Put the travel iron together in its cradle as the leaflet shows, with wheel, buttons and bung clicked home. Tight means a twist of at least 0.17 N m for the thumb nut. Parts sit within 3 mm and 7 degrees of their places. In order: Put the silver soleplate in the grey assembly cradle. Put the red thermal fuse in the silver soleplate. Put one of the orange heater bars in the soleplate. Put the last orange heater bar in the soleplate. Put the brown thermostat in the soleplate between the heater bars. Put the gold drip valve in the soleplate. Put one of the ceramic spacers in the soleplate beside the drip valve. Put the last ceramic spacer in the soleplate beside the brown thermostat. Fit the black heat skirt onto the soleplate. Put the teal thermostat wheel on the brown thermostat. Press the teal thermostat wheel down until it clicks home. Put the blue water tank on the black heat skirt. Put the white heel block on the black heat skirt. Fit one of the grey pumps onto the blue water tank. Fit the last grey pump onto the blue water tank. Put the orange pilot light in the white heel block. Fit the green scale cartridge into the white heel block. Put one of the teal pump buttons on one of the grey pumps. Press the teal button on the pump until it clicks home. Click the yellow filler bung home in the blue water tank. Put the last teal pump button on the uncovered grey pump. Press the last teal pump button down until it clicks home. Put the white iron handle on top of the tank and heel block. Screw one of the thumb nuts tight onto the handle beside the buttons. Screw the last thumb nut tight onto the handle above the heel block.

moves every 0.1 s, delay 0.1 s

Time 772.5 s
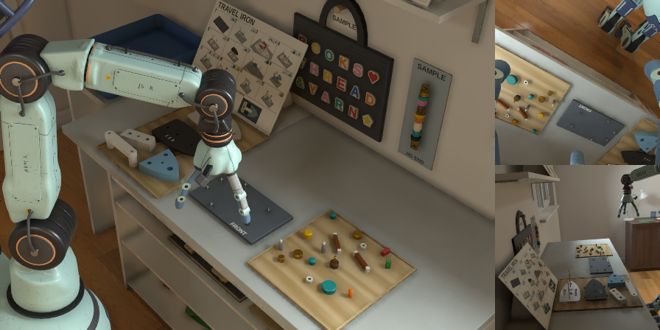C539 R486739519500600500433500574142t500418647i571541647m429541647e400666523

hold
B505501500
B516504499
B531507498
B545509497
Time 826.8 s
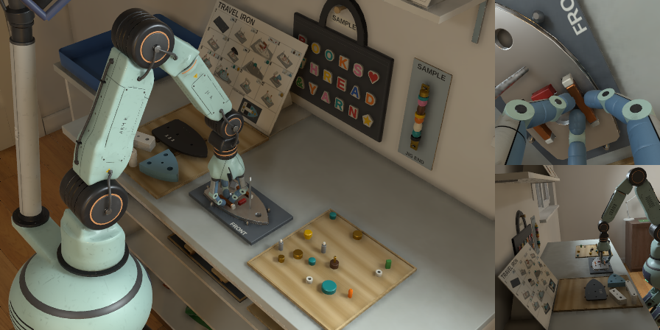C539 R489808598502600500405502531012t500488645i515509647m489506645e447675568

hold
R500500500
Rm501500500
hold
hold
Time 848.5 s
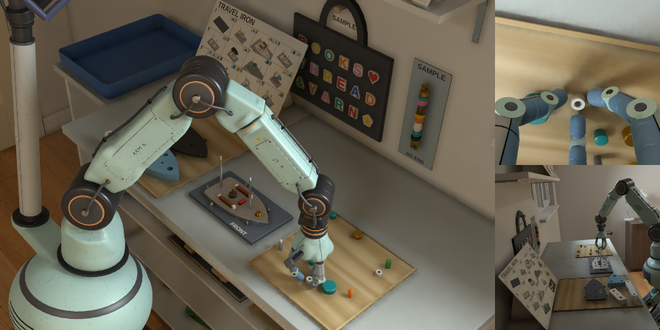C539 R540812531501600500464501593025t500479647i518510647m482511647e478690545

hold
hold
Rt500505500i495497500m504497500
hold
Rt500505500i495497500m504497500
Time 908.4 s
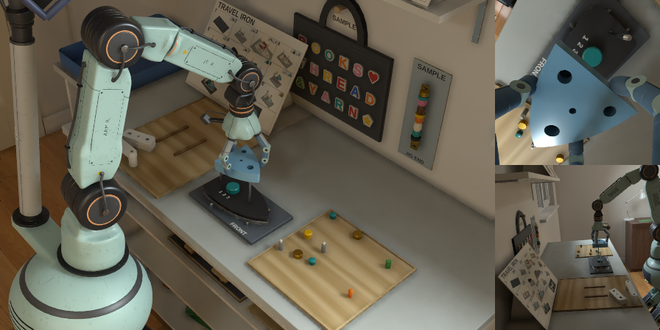C539 R503775593500600501564500577082t500448646i540521646m455523647e436669558

R506503496
hold
hold
R500500500
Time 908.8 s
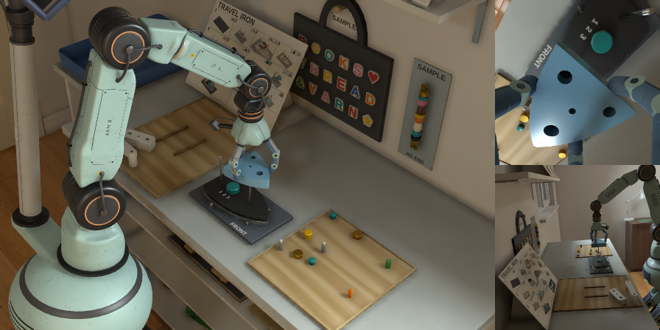C539 R504776592500600500563500578082t500448646i540521646m455523647e437669558

R500501500
R500503500500498500500i490493498
R499504501500497500500
R499504501500497500500
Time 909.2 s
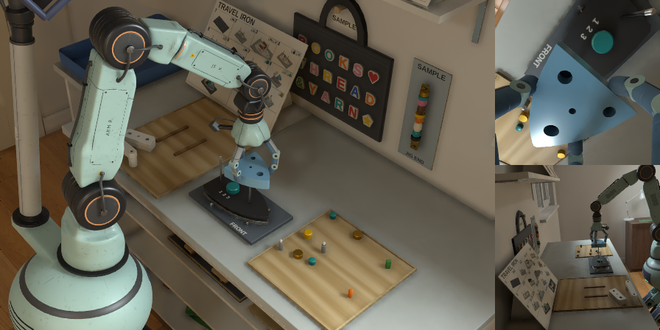C539 R504777593501600500561500579082t500448646i540521646m455523647e438669559

R500504500
R500504500
R500503500
R500502500
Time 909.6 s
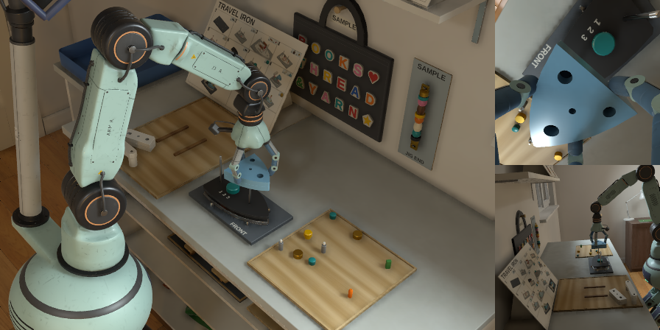C539 R504779593501600500560500580082t500448646i540521646m455523647e438670559

hold
Rt499516498i491493498m517485496
hold
R500500500
R500505500
R499511500
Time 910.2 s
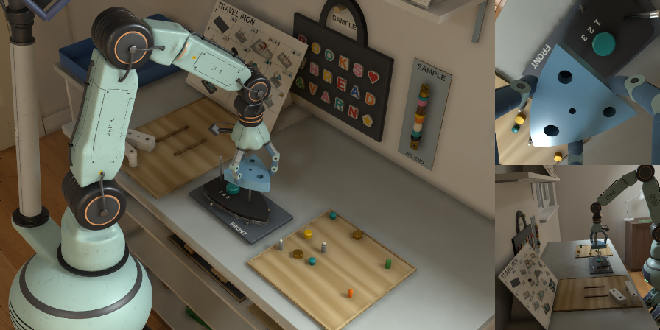C539 R504779593501600500560500580082t500448646i541520646m455523647e439670559

R500518500t499515498i491494499
R500524500
R500528500
R500528500t499516498i492495499m517484496
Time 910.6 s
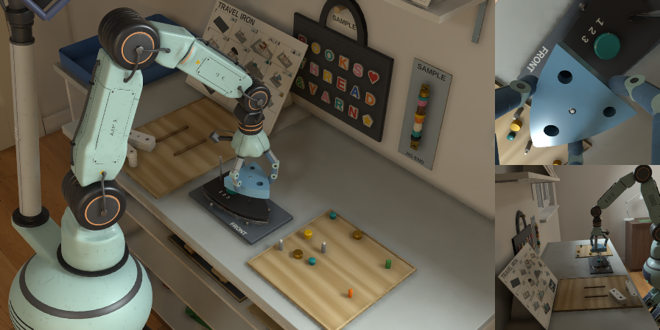C539 R504788593500600500560500580082t500448646i541520646m455523647e444672562

R500525500
R500523500
R500516500
R500508500
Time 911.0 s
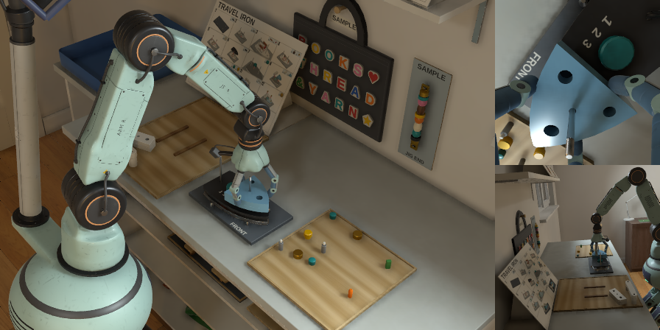C539 R504799593500600500560500580082t500449646i541521647m455523647e450675565

R500503500
hold
hold
Rt499513499i494496499m515488497
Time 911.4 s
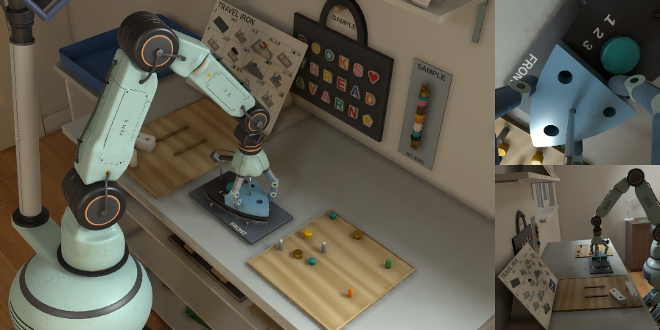C539 R504800593501600500560500580084t500447647i541521647m454523647e450675566

Rt500505500i498498500m506495500
Rt500499500i501500500m499500500
Rt500497500i502502500m497501500
Rt500495500i504503500m496502500
hold
Rt500499500i506504500m499501500
Rt500501500i504504500m500502500
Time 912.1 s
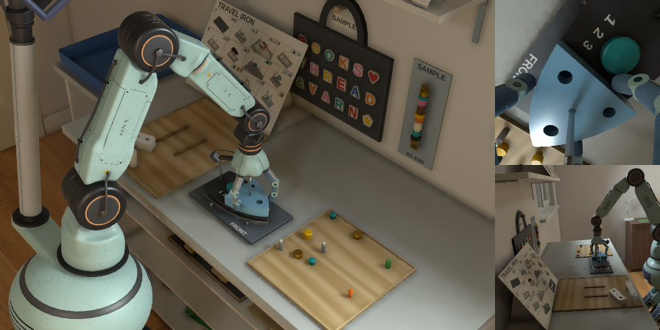C539 R504800593501600500560500580092t500443647i545523647m451525647e450675566

hold
R500496500
R500491500
R500489500i500501500m500501500
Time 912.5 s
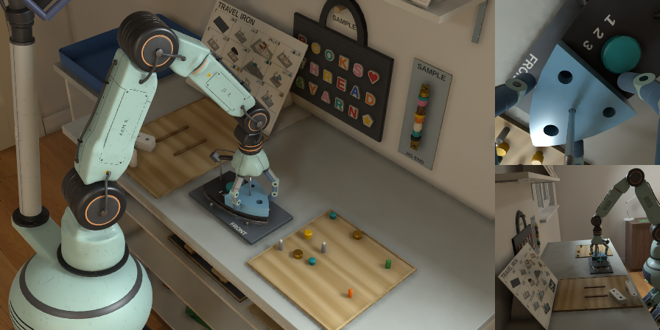C539 R504799593501600500560500580095t500444647i548527647m452526647e449675565

R500489500
R500493500
hold
hold
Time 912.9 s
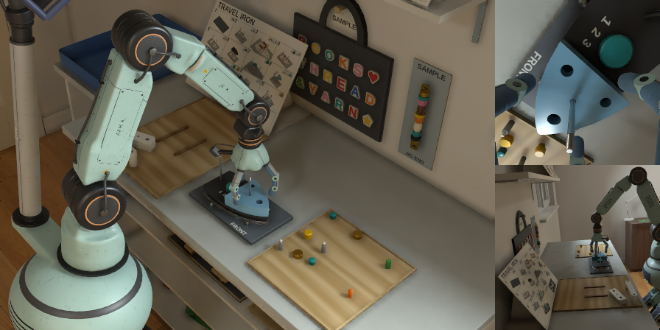C539 R504795593501600500560500580095t500444647i548527647m452527647e447674564

R500490500t500505500i496498500m503499499
R500478500t500512500i489494500m510495499
R500462501m510495500
R498452503500501500500t500501500i497499500m503499500
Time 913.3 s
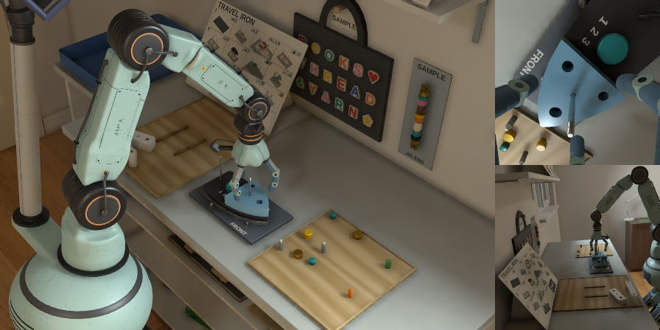C539 R504786593501600500560500580077t500454647i540523647m459524646e442671561

R489458510500504500500t500507499i491495499m509495499
R478471520500507500500t500503500i497498500m503498500
R466490531500510500500t500509499i490494498m510494498
R457505539500513501500t500500501i502501500m499500500
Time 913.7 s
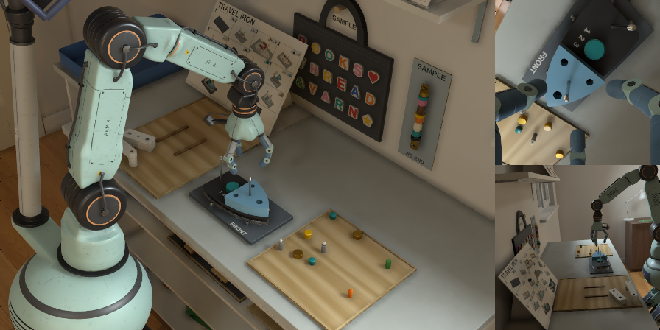C539 R495773601502600500568499573064t500459646i534519646m465520646e433668557

R452512542501515501500m498501501
R450514544501515501500
R450514544501515501500t500499500
R451514543501515501500
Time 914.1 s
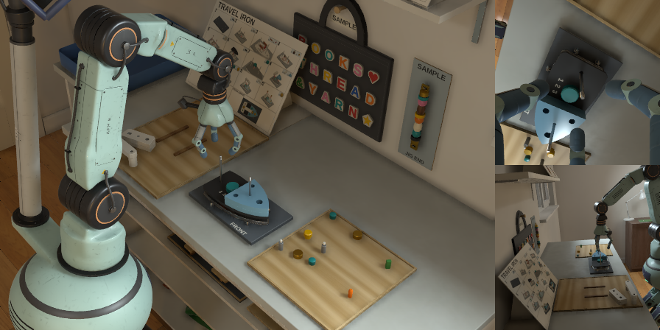C539 R477778618501600500581499559068t500458647i536521646m464521647e432669560

R451514543501515501500
R450514544501515500500
R451514544501515500500
R451514544501515501500
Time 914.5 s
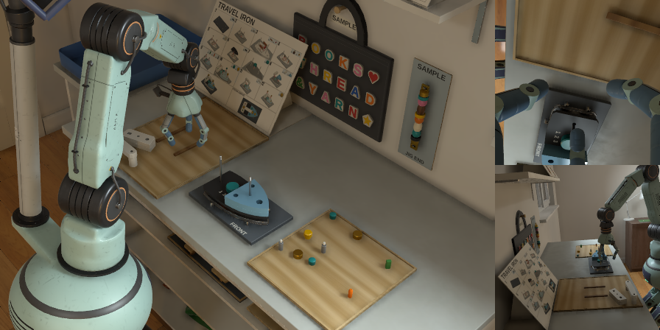C539 R456783637502600500592498539068t500458647i536521646m463521647e432671571

R451514544501515501500
R450515544501516501500
R452516543501515501500
R456518540501513501500
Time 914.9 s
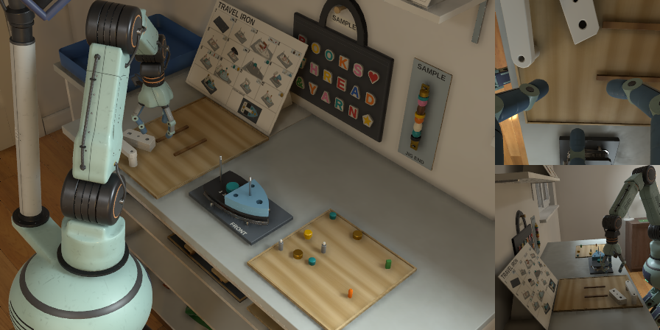C539 R435789655502600499599499517068t500458647i537521646m463521647e429677587

R465524531501511501500
R476529521501507501500
R488525510501503501500
R497518503
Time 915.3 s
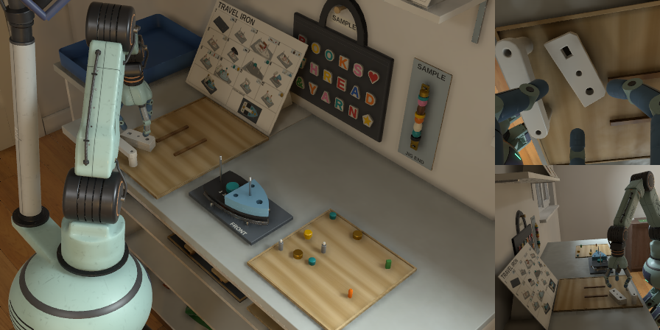C539 R421799667501600499600499504068t500458647i537521646m463521647e425685599

R500509500
hold
hold
hold
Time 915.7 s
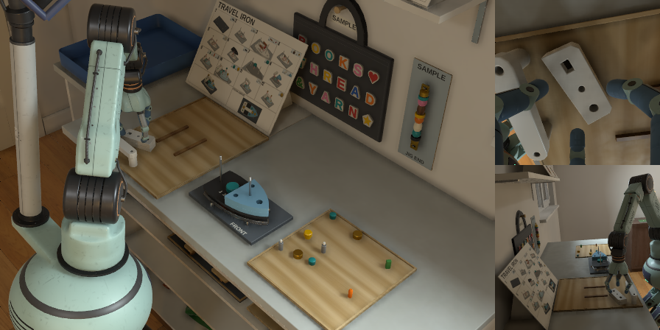C539 R421803668500600500600500503068t500458647i537521646m463521647e425685600

R501507500
R501514500
R500517501
R500515500500501500500
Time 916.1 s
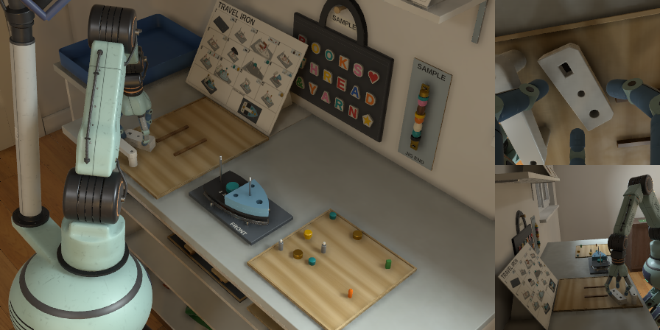C539 R421807668500600500600500503068t500458647i537521646m463521647e426688603

R500509500
hold
R500500500
hold
Rt500506500i495497501m506497500
Rt500513500i490494501m511494500
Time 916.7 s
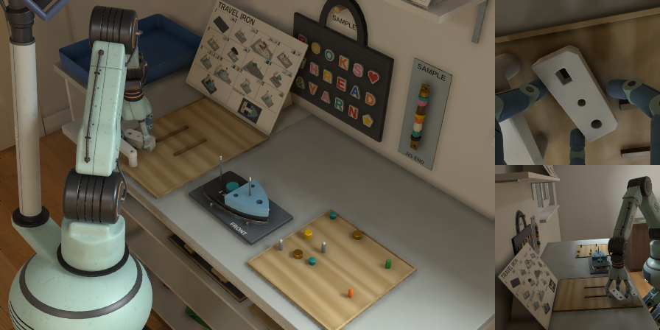C539 R421810668500600500600500503066t500459647i536521646m464521647e426689604

Rt500513500i490494500m511494500
Rt500502499i498499499m502499499
Rt500501498i493496497m504498498
Rt500505497i488493495m509497496
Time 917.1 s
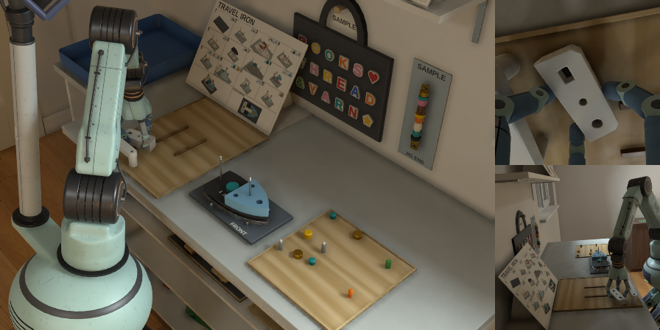C539 R421810668500600500600500503053t500467646i532519647m471516646e426688604

Rt500508497i486492495m511496496
hold
Rt500508498i485491495m511498497
Ri486491496m510500498
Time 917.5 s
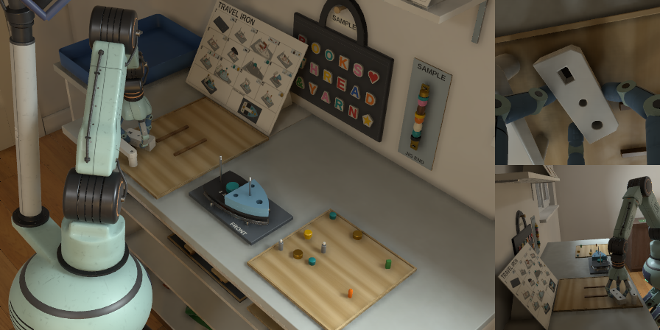C539 R421810668500600500600500502048t500469645i531518646m473513645e426689604

Ri487491496
R500499500m510501498
R501492499500499500500
R503484497500498500500
R512476490500494500500
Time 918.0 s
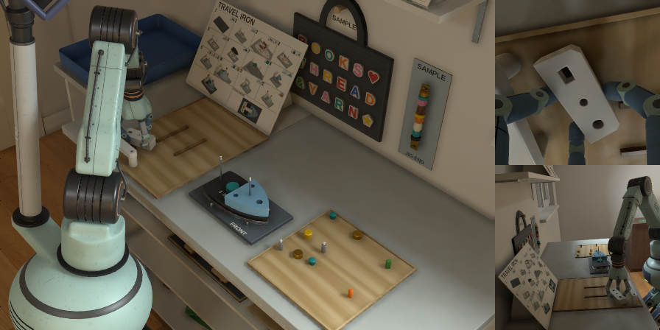C539 R422808668500600500600500503048t500470645i532518647m474514645e426687602

R522471483500488500500
R533473473500482500500m510501498
R542477466500478500500
R547480462500476500500i485492495m509495497
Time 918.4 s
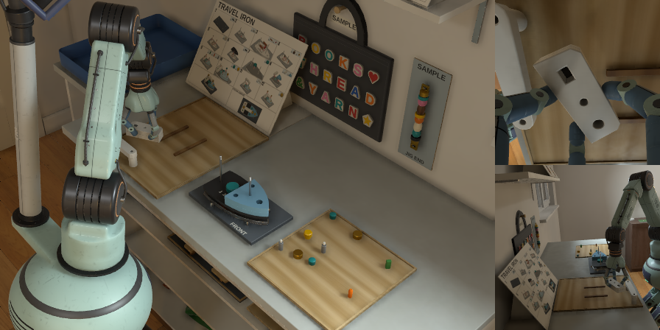C539 R433796658500600501597500524048t500470645i532518647m475514645e431678588

R548481462500475500500
R547482462500475500500
R546482462499475500500m508499498
R547482462499475500500t500506498i486491496m508501498
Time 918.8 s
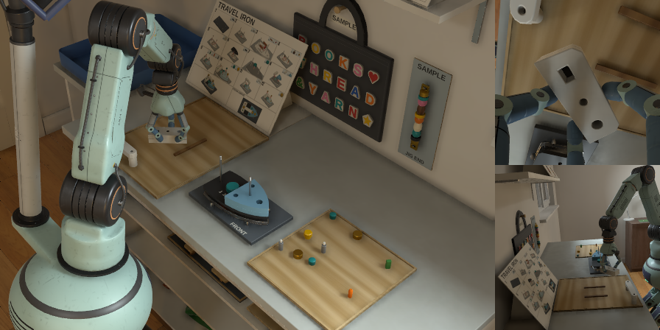C539 R453788642499600502582500557046t500470645i532518646m475510645e434672573

R548482461500474500500
R547482462500475500500
R547482463500476499500i486490496m509502498
R543485466500477499500
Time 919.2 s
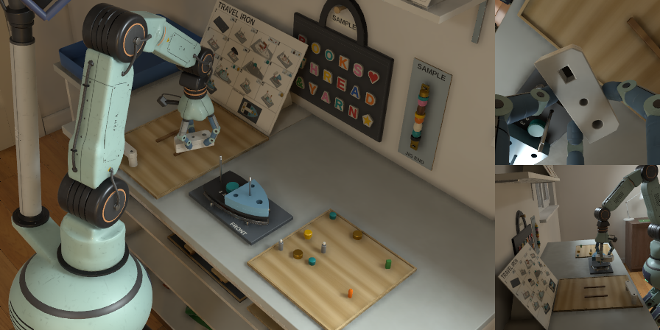C539 R473780625498600502554499584046t500471645i532518647m475511645e434669562

R536490471499481499500
R526495479499487499500
R514500489499493500500
R506501496499496500500
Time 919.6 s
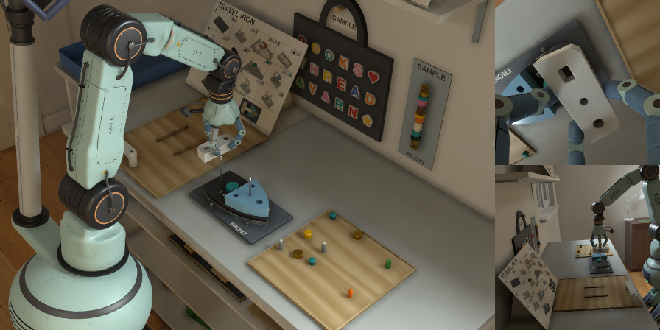C539 R486776613498600502533499595046t500471645i533518647m476512645e435669560

hold
R501500500500500499500
R500500500
hold
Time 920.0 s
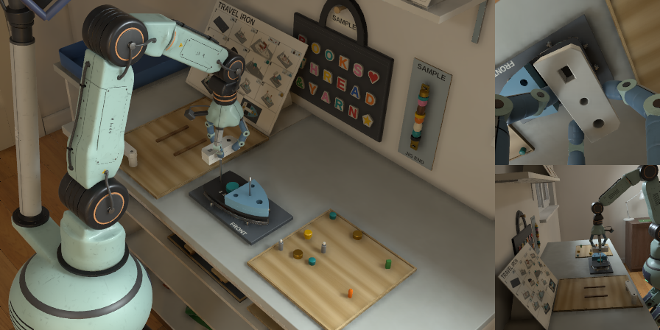C539 R487777613498600502530499595046t500471645i533518647m476512645e435669561

R500500500
R501502499501501501500
R502504499502502502500i485490495m508502498
R501505499502502501500i484492496m507498498
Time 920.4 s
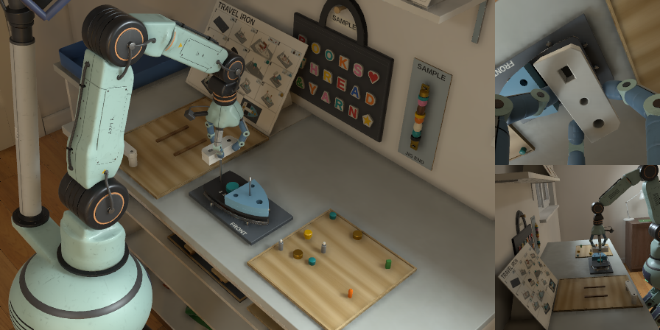C539 R488777613498600503531498595046t500471645i533518647m476512645e435669561

R500504500
R500503500
R500503500
R500502500
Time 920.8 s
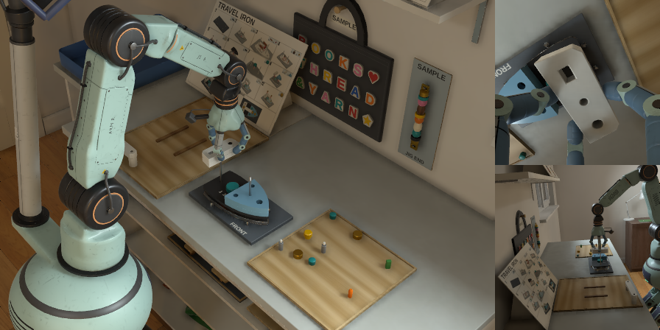C539 R488779613497600504532497595046t500471645i532519647m475511645e436669561

Ri486491495m509500497
hold
hold
R500506500
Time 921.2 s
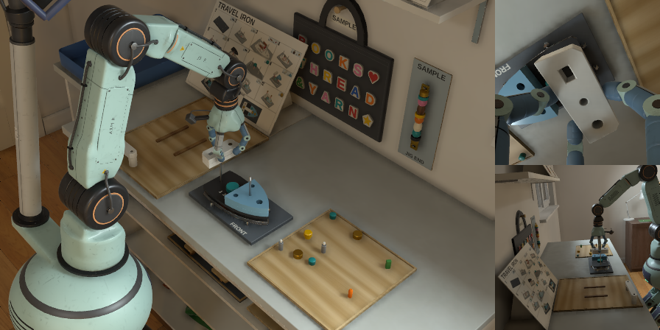C539 R488779613497600504532497595046t500471645i532518647m476511644e436669561

R500512500
R500520500i486490495m508501498
R500525500
R500527500
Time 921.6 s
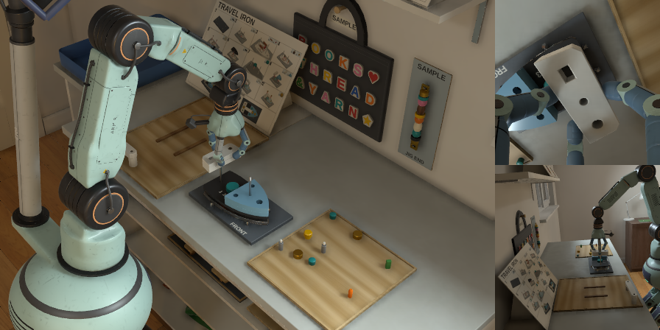C539 R488786613497600504532497595046t500471645i532518647m476511644e439671564

R500527500
R500525500
R500522500
R500515500
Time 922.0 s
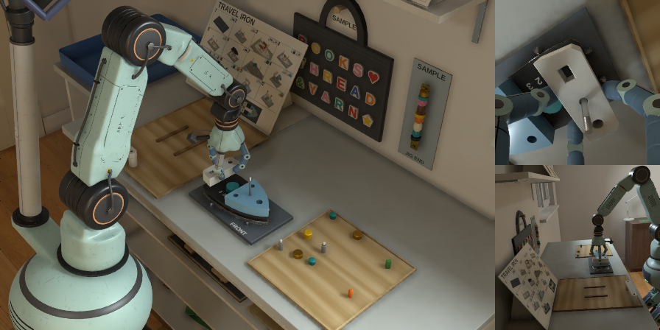C539 R488798613497600504533497595046t500471645i532518647m476511644e445674569

R500508500m508502498
R500503500
hold
hold
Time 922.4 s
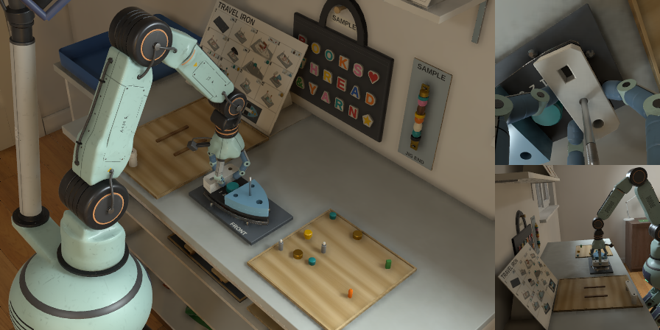C539 R488801613497600504532497595046t500471645i533518647m476511644e446675570

Rt500503499i493495498m504501499
Rt500499500i499500500m500499500
Rt500498500i502501500m498501500
Rt500496500i503502500m496502500
Rt500493501i504502500m492506501
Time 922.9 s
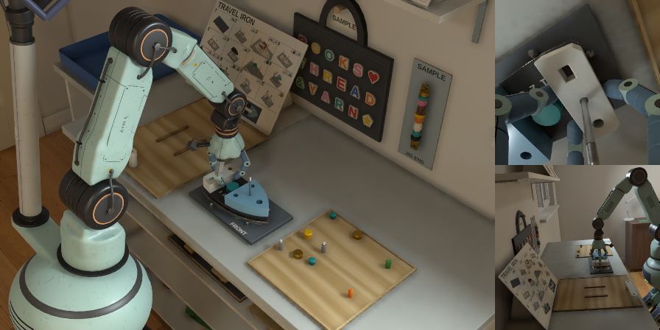C539 R488801613497600504532497595051t500469645i535519647m474512645e446675570

Rt500493501m492507501
Rt500495501i499500499m494506501
Rt500497501i497499500m497504501
R500498500i497499500
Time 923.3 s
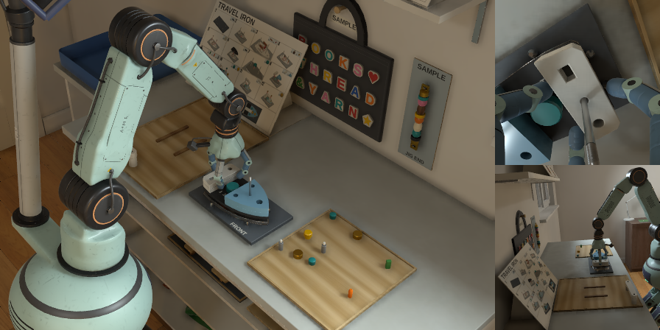C539 R488801613497600504532497595063t500461646i536520647m467519646e446675570

R500493500
R500489500
R500489500
R500492500
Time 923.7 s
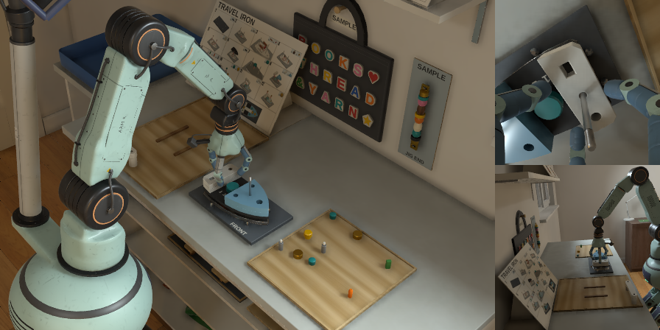C539 R488797613497600504532497595063t500461647i535520647m466520646e444674569

R500496500
hold
hold
R500491500t500506500i494497500m505497500
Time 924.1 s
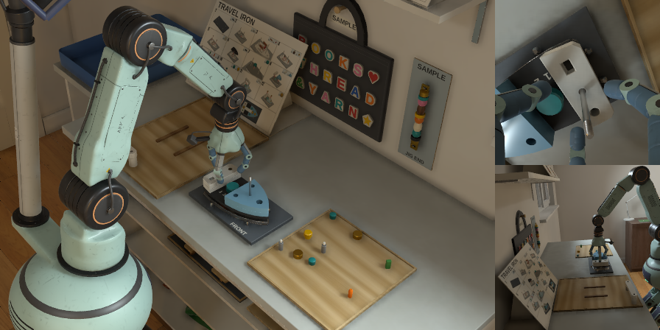C539 R488796613497600504532497595063t500461647i535520647m466520646e443673568

R500478500t500512500i489494500m510494500
R501462499t500512500i489494500m510494500
R503451497t500512500i489494500m510494500
R509458487t500510500i490494500m510494500
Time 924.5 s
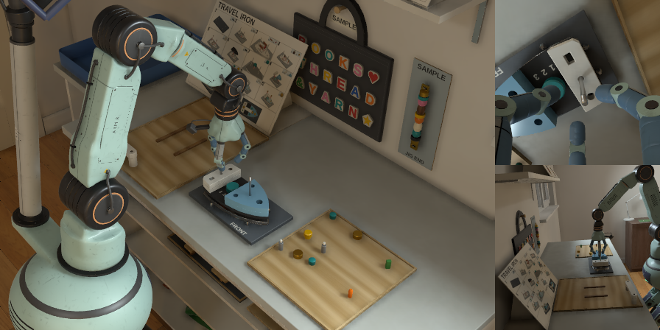C539 R489778612498600504532497595034t500476647i522513647m478513646e436670562

R517473475t500505500i495497500m504498500
R526492462499500500500t500504500i496498500m504498500
R533508452498500499500t500503499i496498498m503499499
R535516446t500506497i492495496m507496497
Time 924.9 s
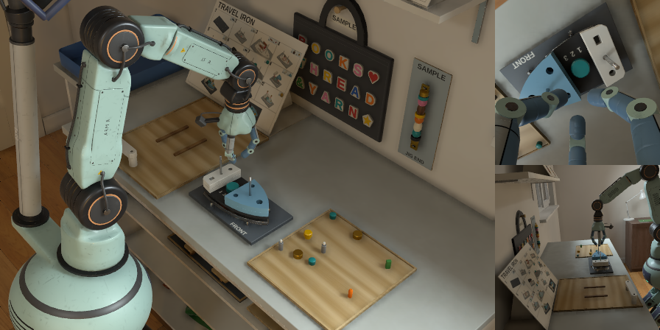C539 R498776597498600503532498595023t500481647i517510647m482510646e435669558

R536517445498500499500t500502499i497498499m502499499
R536517445t500504499i495497498m504497498
R535517447498500498500t500506498i493496497m507496497
R533521449t500497502i504502502m498501502
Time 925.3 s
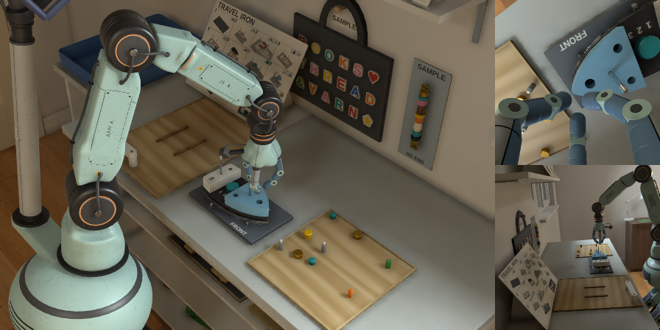C539 R515784570499600502532498595007t500488644i509505643m489506643e444671557

R530526454t500495502
R521532468498500499500
R513537481i503502501
R505531493
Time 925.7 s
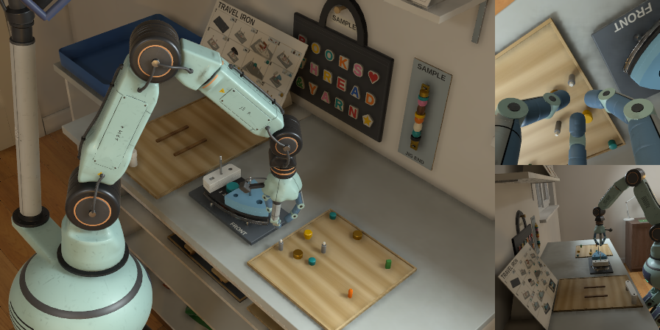C539 R523796558499600501532499595020t500482646i516509647m484509646e458677556

R501521498
R499510500
hold
R500500500
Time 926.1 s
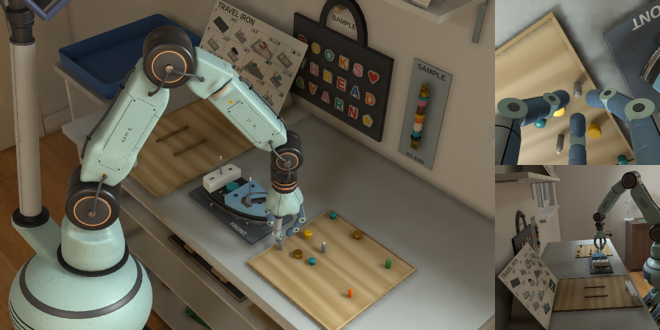C539 R523801558500600500532500595021t500482646i516509647m484509646e461678556

hold
R500502500
R500508500
R500514500
R500517500500500499500
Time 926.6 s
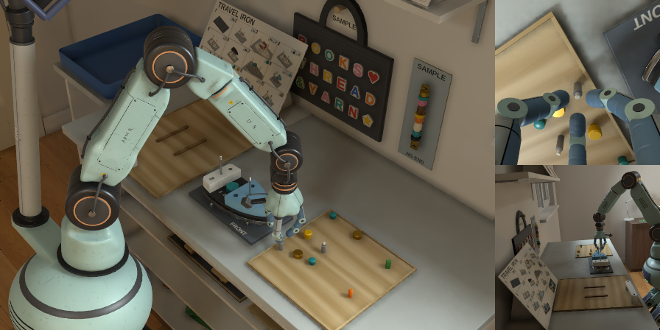C539 R524804558500600500532500595021t500482646i516509647m484509646e463680556

R500516500
R500510500
R500503500
hold
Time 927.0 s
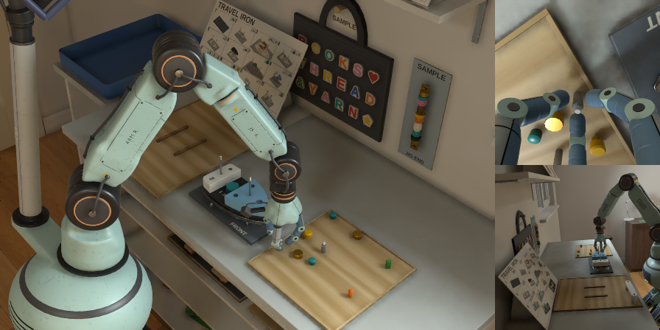C539 R524809558501600500532500595021t500482646i516509647m484509646e466681556

hold
Rt500505500i496498500m504498500
hold
Rt500505500i496498500m504497500
Rt500505500i495497500m504497500
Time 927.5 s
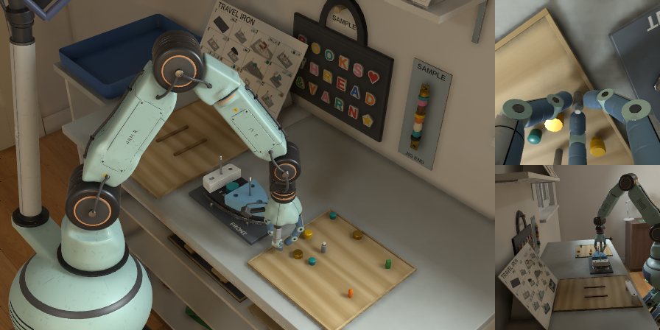C539 R524809558501600500532500595012t500487646i512507647m488507647e466681556

Rt500504500m504497500
Rt500502499i497498498m503498498
Rt500504497i493496495m507496495
Rt500506497i492496495m508496495
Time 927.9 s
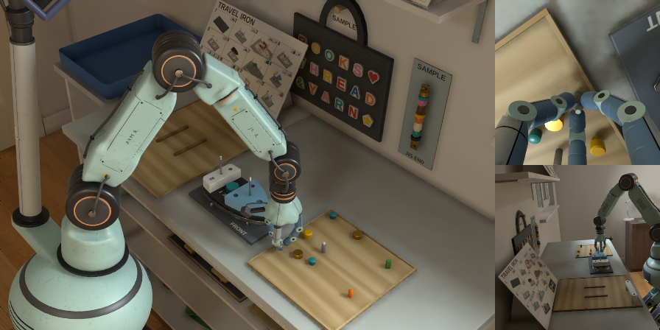C539 R524809558501600500532500595008t500488646i511506646m489506646e466681556

Rt500505497i493496496
hold
hold
R499494503500501500500
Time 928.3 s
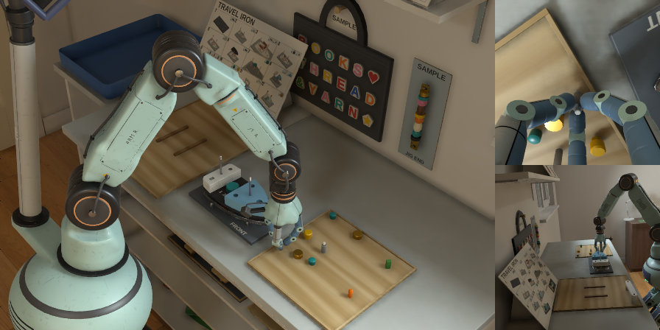C539 R524809558501600500532500595008t500489646i511506646m490506646e466681556

R497485507500503500500
R493475517500506500500
R488468527500510501500
R484465537500513501500
